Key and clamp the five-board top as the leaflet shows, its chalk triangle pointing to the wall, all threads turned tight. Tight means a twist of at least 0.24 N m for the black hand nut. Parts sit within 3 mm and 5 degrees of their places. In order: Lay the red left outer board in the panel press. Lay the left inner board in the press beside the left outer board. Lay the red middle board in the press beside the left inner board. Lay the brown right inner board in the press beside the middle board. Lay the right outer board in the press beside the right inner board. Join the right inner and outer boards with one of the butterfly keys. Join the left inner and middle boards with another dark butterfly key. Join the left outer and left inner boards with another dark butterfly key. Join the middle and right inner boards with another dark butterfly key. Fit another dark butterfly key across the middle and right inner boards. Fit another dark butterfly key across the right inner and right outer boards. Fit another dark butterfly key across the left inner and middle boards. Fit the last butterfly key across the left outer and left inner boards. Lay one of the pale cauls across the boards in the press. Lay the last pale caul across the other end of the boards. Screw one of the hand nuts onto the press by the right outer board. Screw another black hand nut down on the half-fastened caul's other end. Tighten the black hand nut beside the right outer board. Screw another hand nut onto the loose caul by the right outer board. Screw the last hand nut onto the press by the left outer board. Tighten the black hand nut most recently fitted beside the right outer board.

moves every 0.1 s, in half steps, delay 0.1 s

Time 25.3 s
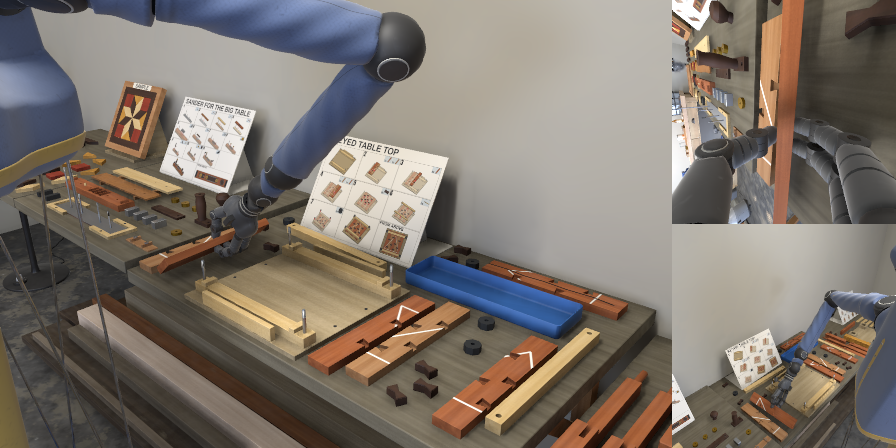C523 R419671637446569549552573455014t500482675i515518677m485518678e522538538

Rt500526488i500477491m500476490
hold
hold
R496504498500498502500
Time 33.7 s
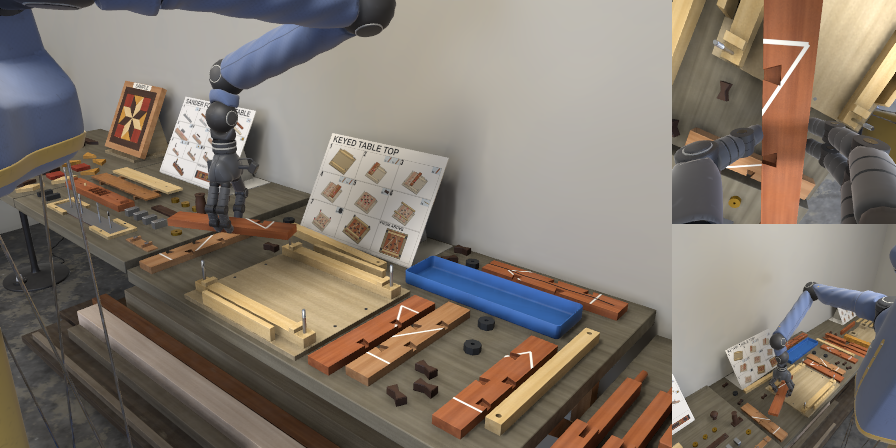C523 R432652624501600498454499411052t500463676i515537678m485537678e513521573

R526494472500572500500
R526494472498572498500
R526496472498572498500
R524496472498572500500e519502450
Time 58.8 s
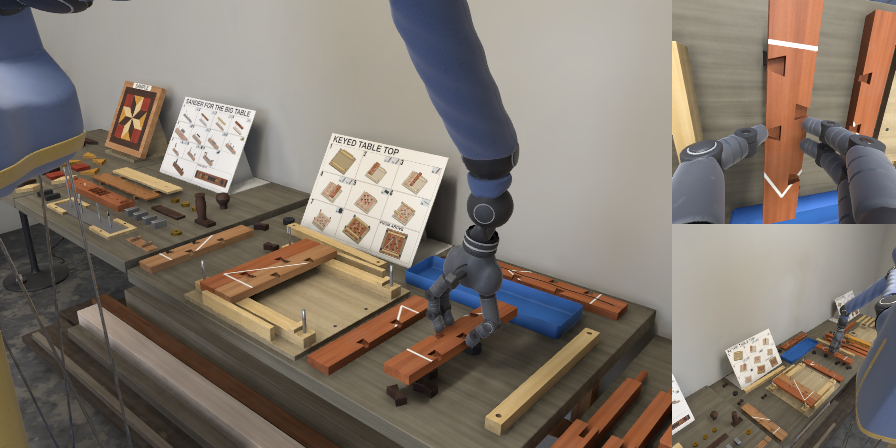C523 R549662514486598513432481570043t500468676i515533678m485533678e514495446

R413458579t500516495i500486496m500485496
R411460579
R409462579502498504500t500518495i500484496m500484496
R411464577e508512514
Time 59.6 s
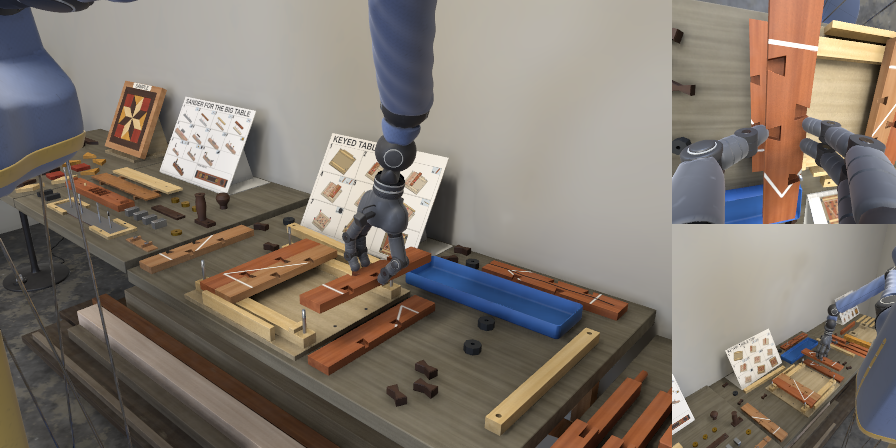C523 R510648550484598514431479569042t500468676i515533678m485533679e517498452

R409504579
R409518577502498504500t500522493i500480494
R411530577t500523492m500479493
R413534573t500524492i500479493m500478493
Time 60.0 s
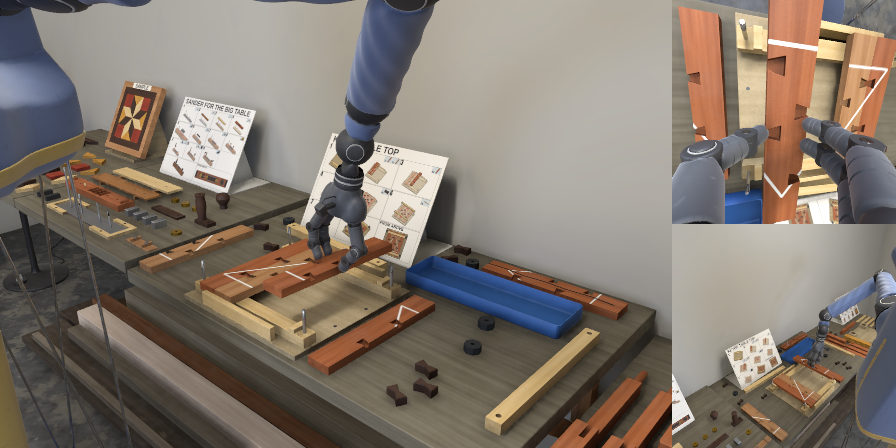C523 R491653568482597514430477568042t500468676i515533678m485533679e523505469

R419534567
R429532559502498502500t500525491i500477493m500477492
R449524543
R468514522t500526490i500476492m500476491e505514540
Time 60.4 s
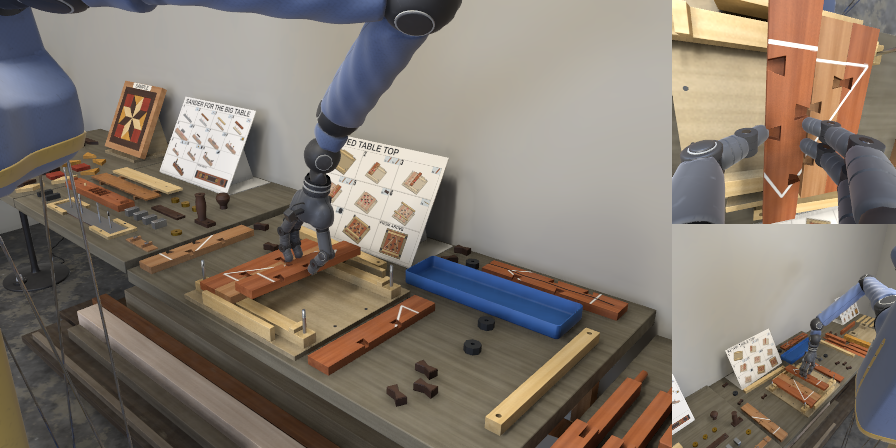C523 R476661581481597514430476567042t500468676i515533678m485533679e527514487

R486502508
R494496502t500528490i500475492m500474491
hold
hold
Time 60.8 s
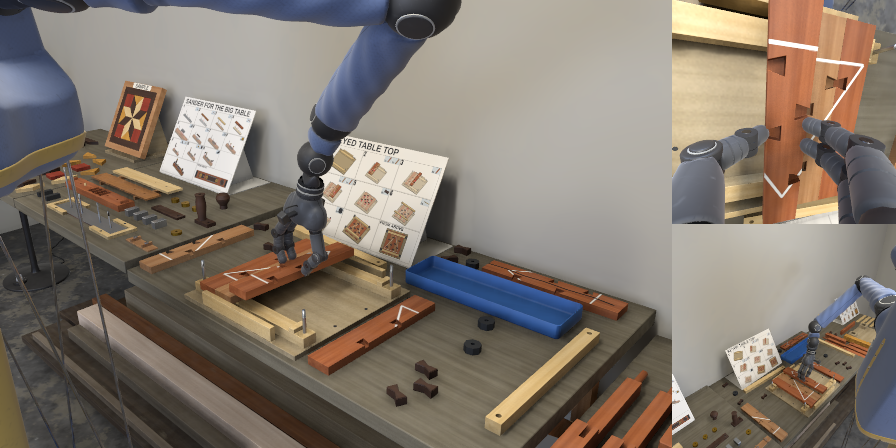C523 R474661582481597515430476567042t500469676i515533678m485533679e527514490

R500510500502500502500i500474491
R500522498506500504500
R498516498
R496504500
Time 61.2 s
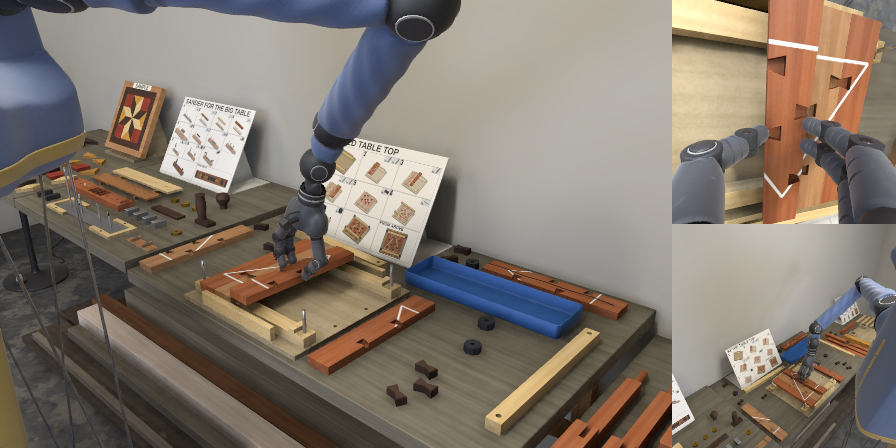C523 R474665582479596517430473566042t500469676i515533678m485533679e527515490

R496504500
R496508500
R500504502
R502500502
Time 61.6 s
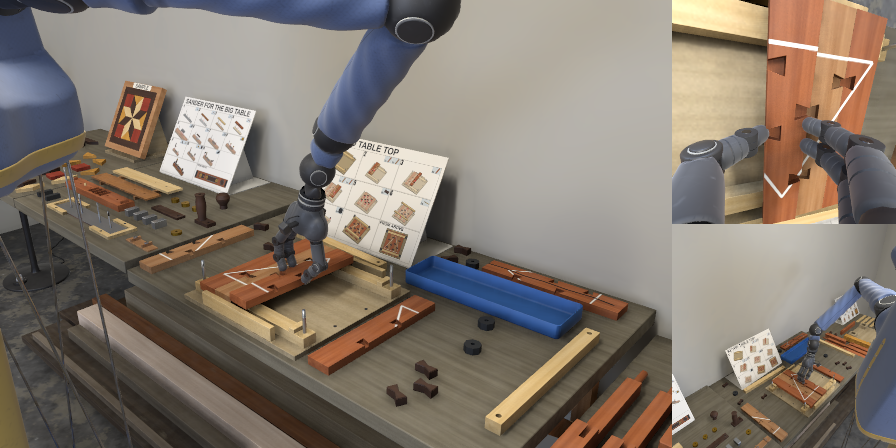C523 R474667583479596517430473566042t500469676i515533678m485533679e527516491

R500500500
R498500500502500498500
R496502498504500496500
R496502498
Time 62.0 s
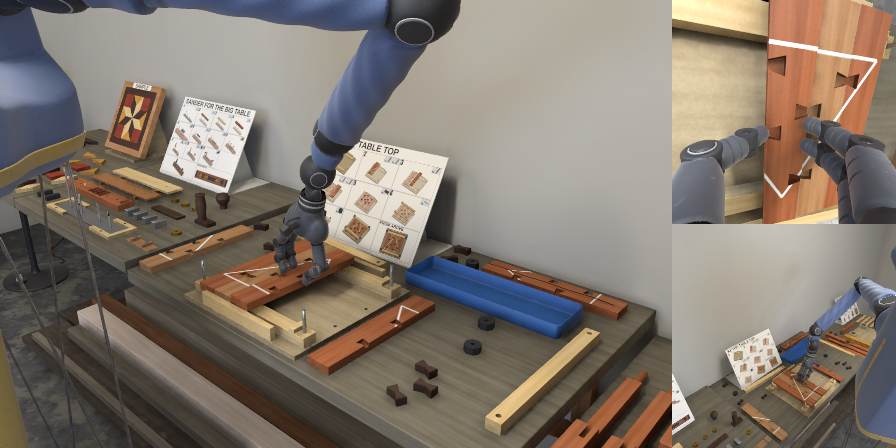C523 R474668583481596519430473566042t500469676i515533678m485533679e527516491

Rm500473490
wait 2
R498498498t500514496i500486496m500486496
Rt500501500i500501500m500501500
Rt500498500i500502500m500502500
Rt500497500i500503500m500503500
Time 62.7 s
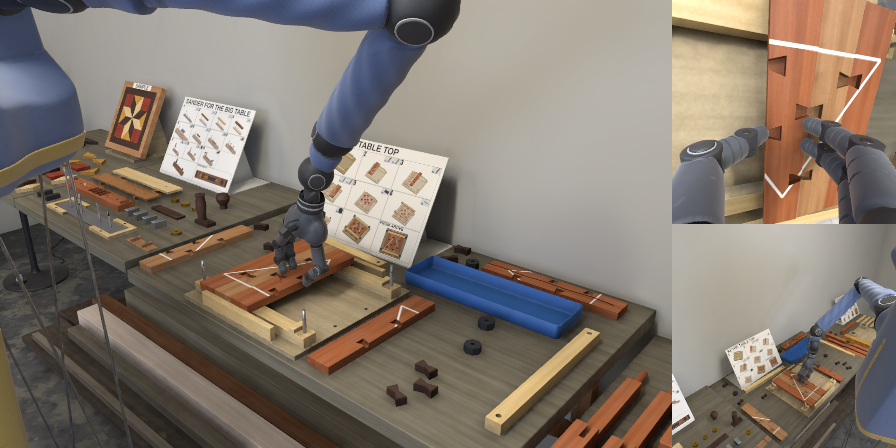C523 R474669583481596519430473566044t500468676i515535679m485534679e527517491

Rt500496500i500504500m500504500
Rt500494500i500504500m500505500
Rm500503500
Rt500496501
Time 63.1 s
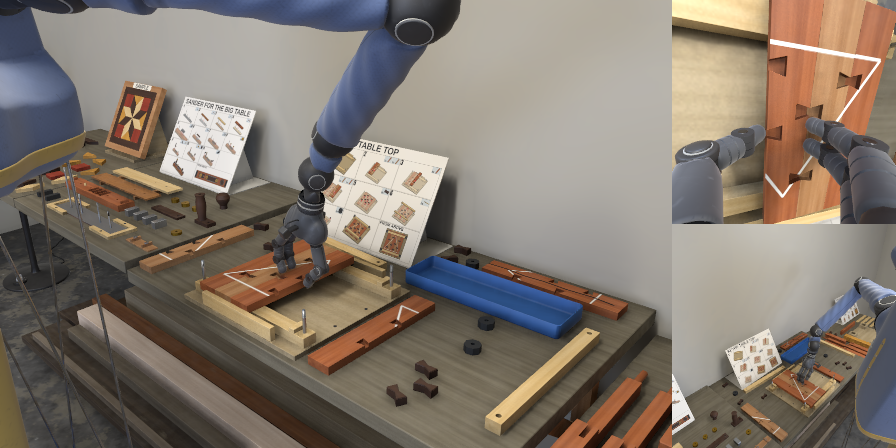C523 R474669583481596519430473566054t500462676i515538679m485539679e527517491

hold
hold
Rm500500499
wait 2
R496482502
R492466506
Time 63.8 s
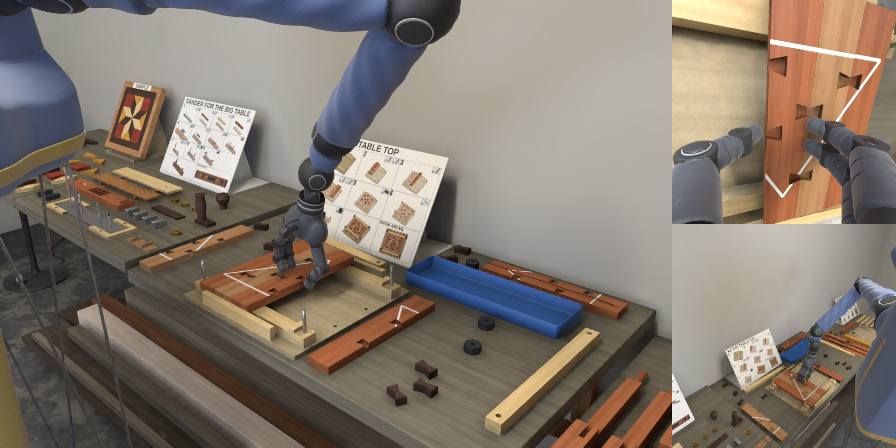C523 R474668583481596519430473566056t500460677i515539679m485538678e527516490

R478456518
R460452533
R439458555498500498500
R421470573496500498500e505522598
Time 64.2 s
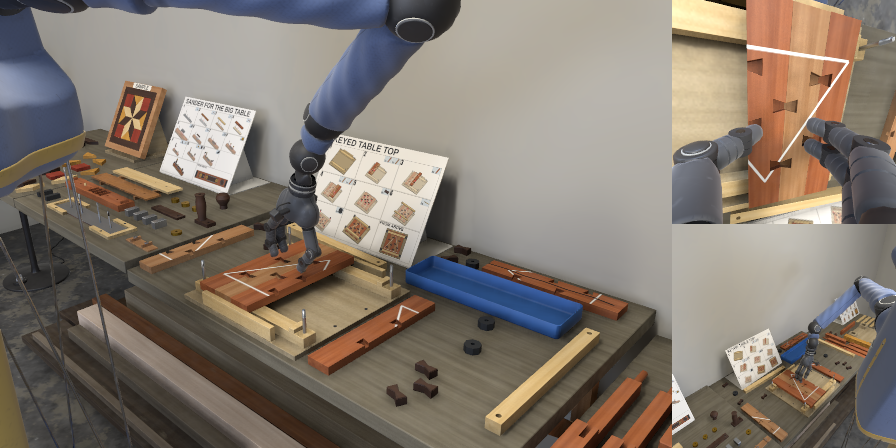C523 R466658591481596519430473566056t500460677i515539679m485539678e528517496

R413482583496500498500
R409488585498500498500
R407494581498500498500
R407496583498500496500e480532638
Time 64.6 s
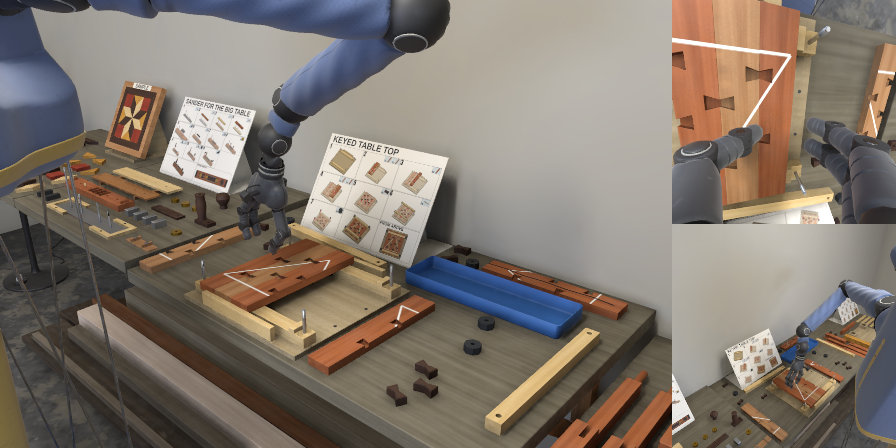C523 R447656609483597517429476567056t500460677i515539679m485539678e527524523

R411504581496500496500
R411512581
R411522581498500498500
R411526579498500498500e448538625
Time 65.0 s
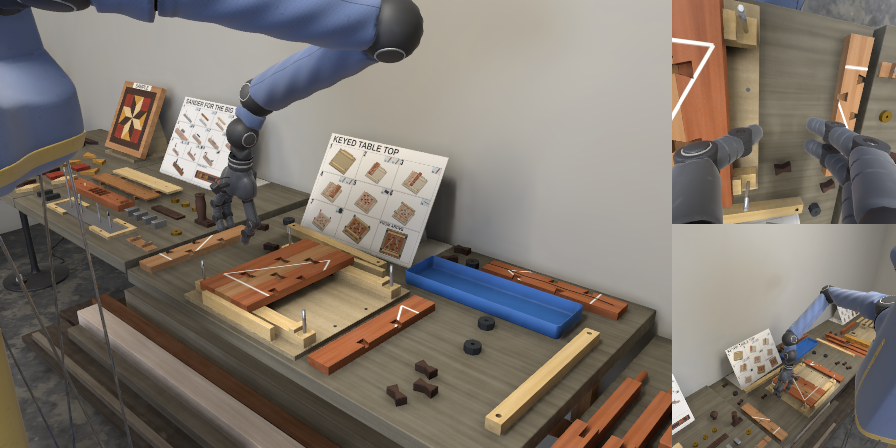C523 R428659628485598515429479567056t500460677i515539679m485539678e519533554

R413528579498500498500e442534621
R415530579500500496500e438536611
R421530571500500496500e437536597
R431526561e441532579
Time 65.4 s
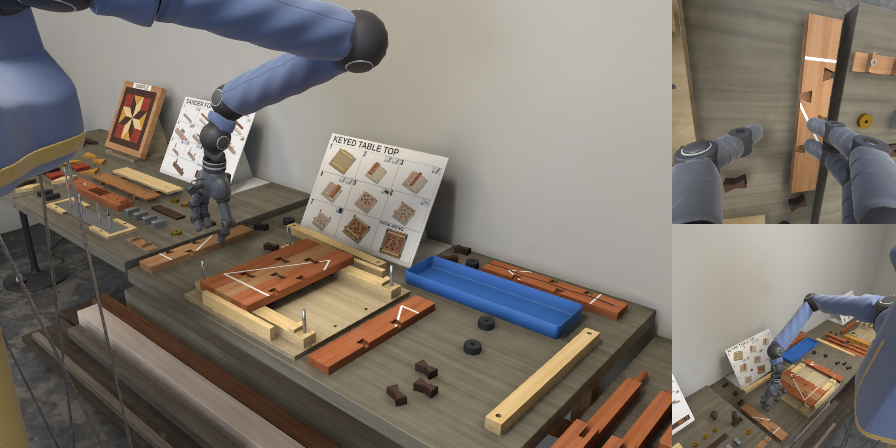C523 R408668647487598513429482568056t500460677i515539679m485539678e504540580

R451520543500502500500e457522553
R468512526500502500500e472516530
R486504510
hold
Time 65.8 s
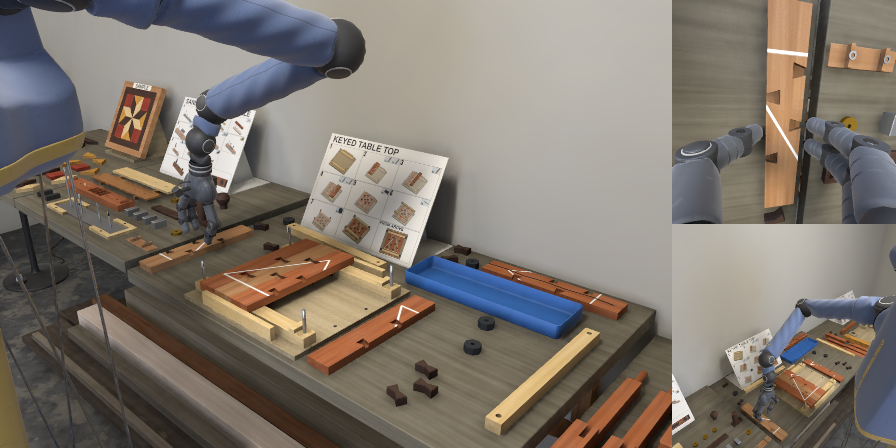C523 R402670653487598512429482568056t500460677i515539679m485539678e497544589

hold
hold
R496514500
R496528498
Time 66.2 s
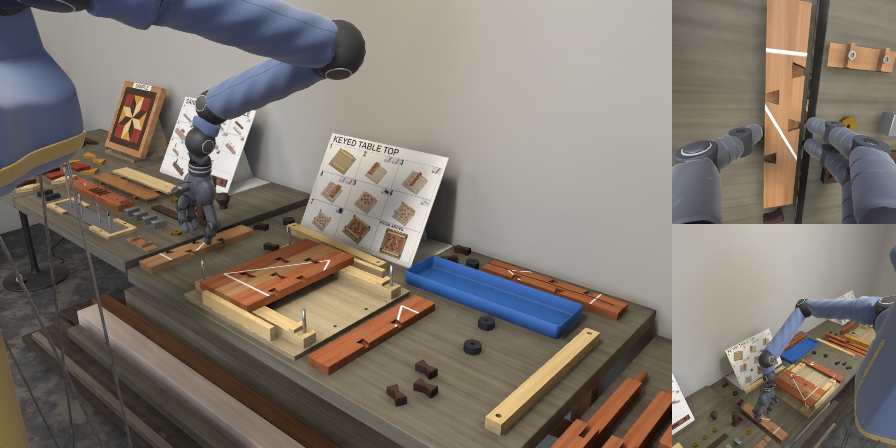C523 R402672653487598512429482568056t500460677i515539679m485539678e497545589

R498528496
R498520498
R498514498
R498508498t500505500i500495500m500496501
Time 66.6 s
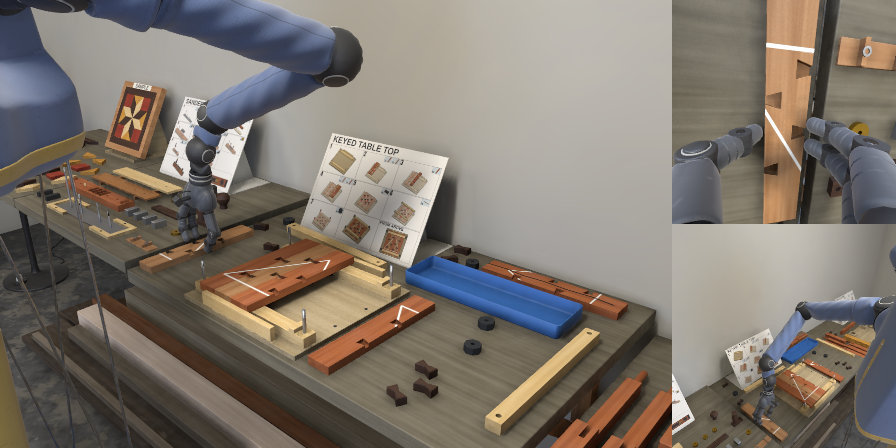C523 R402677652487598512429482568056t500460677i515539679m485539678e496548588

Rt500511500i500488500m500488501
R498498500t500508498i500494498m500495499
Rt500508498i500493498m500494498
Rt500511497i500492498m500492498
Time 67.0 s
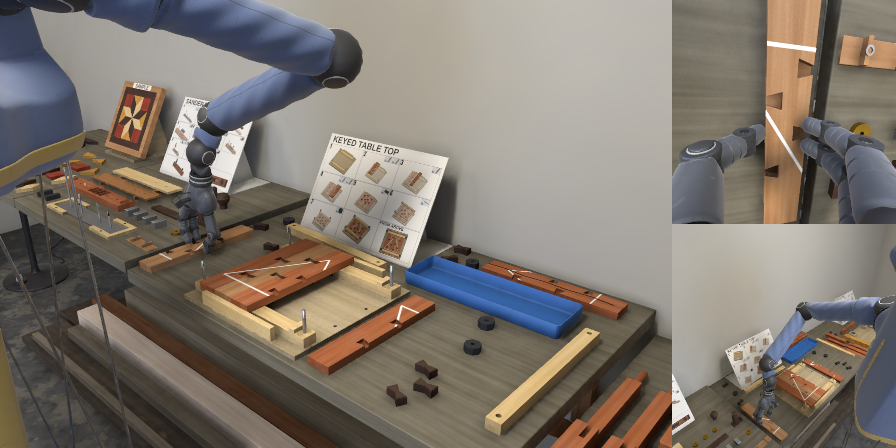C523 R402678652487598513429482568045t500466676i515533678m485534678e496549588

R498498500500498498500t500511498i500490499
Rt500511498m500491499
Rt500512497i500489498m500490498
R498500498t500513497i500488497
R498498498
R502488496t500514496i500487497m500489497
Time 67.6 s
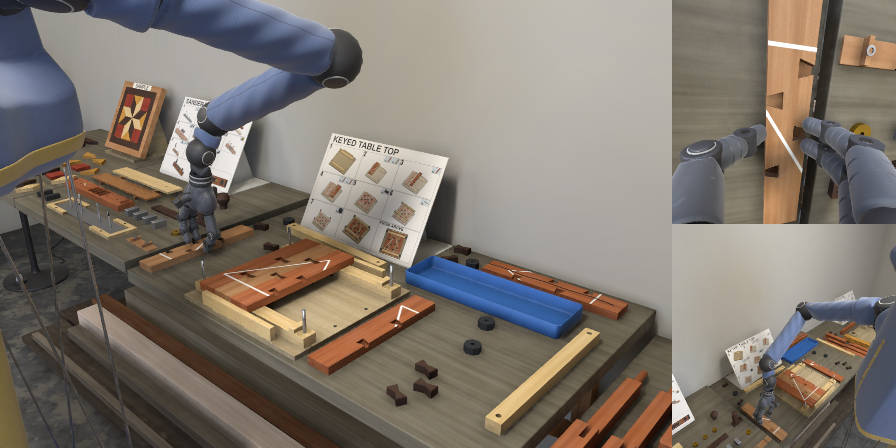C523 R402678652487598513429482568044t500467677i515533678m485533678e496548588

R508476490
R522456478500500500500t500516495i500486496m500487496e530468476
R535442462e545458457
R551438445500500502500t500517495i500484495m500486496e557456433
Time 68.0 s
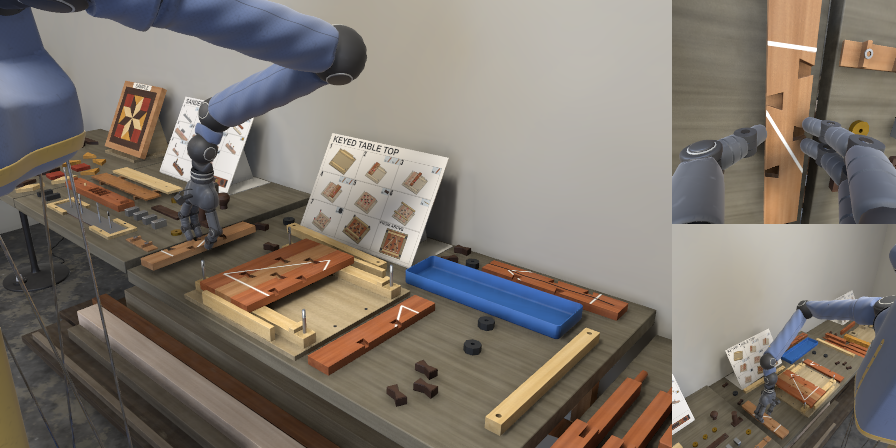C523 R407670648487598513429482568044t500467676i515533679m485534678e502542582

R563440433e565456413
R569440431500500502500t500518495i500483495m500484496e565452403
R569442429500500502500e561452397
R569444431500500502500t500520494i500482494m500483495e555454391
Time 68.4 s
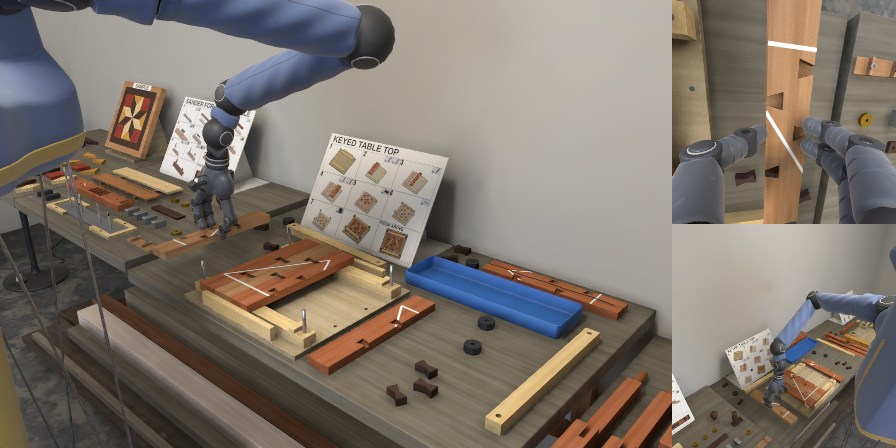C523 R423657632485598514429480567044t500467676i515533679m485533678e516532562

R571448431500500502500e548456385
R573456427500500502500t500521493i500480494m500482495e542456379
R575466425e538458373
R577480425500500502500t500522493i500479494m500481495
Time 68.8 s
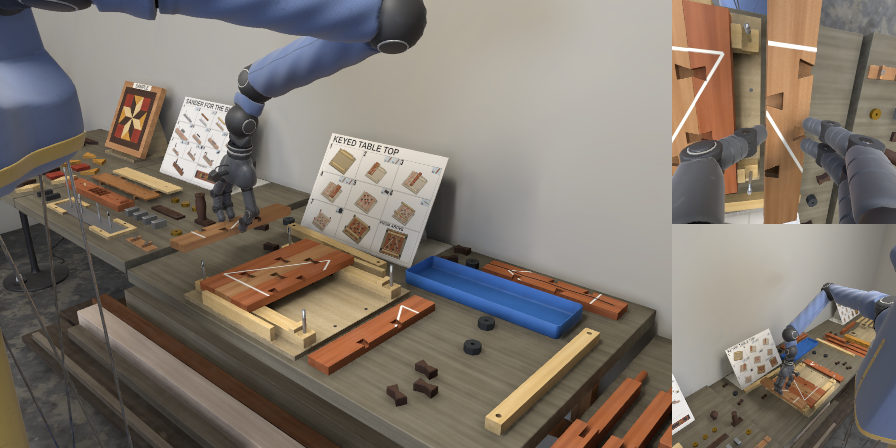C523 R437648618484598515429478567044t500467676i515533679m485533678e526522535

R579496421500500504500t500523492i500478493m500480494
R579508421
R579514421500500502500t500524492i500477493m500479494
R579520421t500525491i500476492m500478493
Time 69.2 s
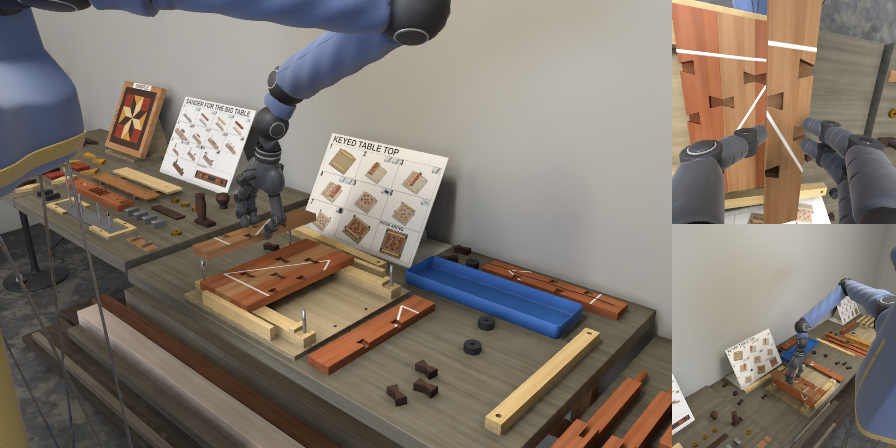C523 R455649601482597515430477567043t500468676i515533679m485534679e528517507

R579522421500500502500
R579524421502500502500t500526491i500475492m500477493
R575524425
R565526431t500527490i500474491m500475492
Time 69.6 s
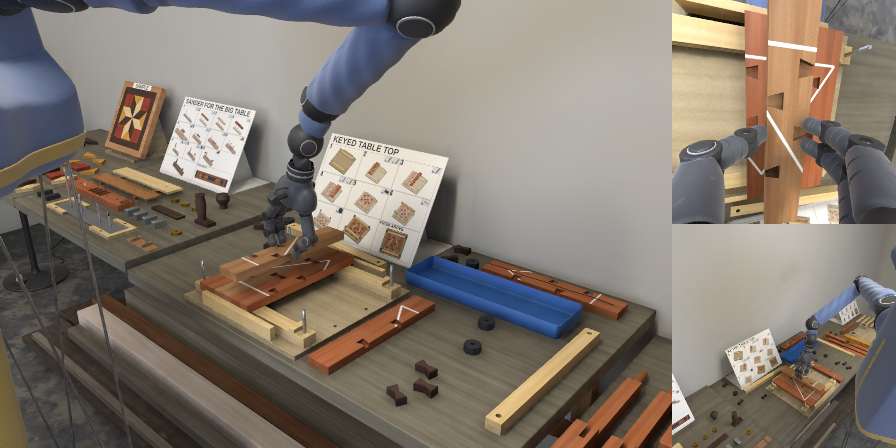C523 R473655583480597515430475567043t500468676i515533679m485534679e527512485

R557526441
R537520461500500500500t500529489i500473490m500474491
R520514478
R508506490i500472490
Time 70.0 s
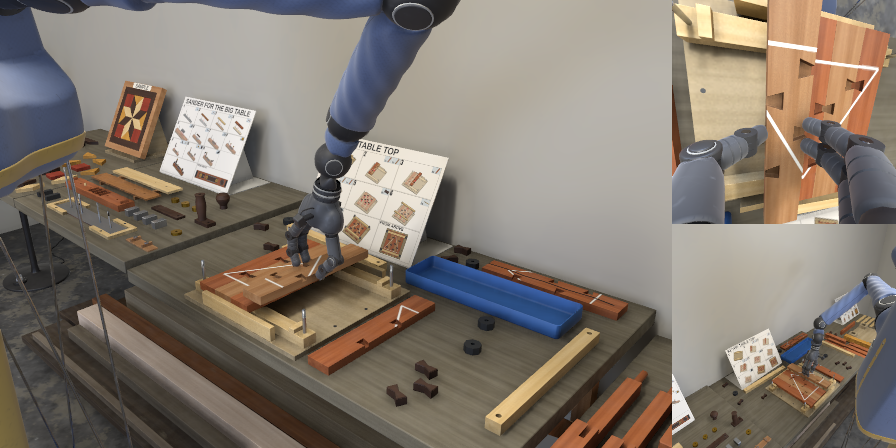C523 R483661573479597515430474567043t500468676i515533679m485534679e525510478

hold
hold
hold
R498510498502500502500
